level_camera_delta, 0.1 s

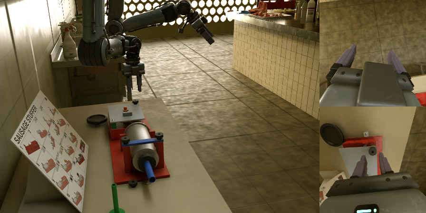R -134 472 1422, 0 100 0, 95 0 32, 37. L 247 296 1668, 64 77 2, -9 10 -99, 94. Base. Camera 643, -1 37 93, 100 4 0

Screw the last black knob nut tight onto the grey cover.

R500500500 L500500500 B498505494
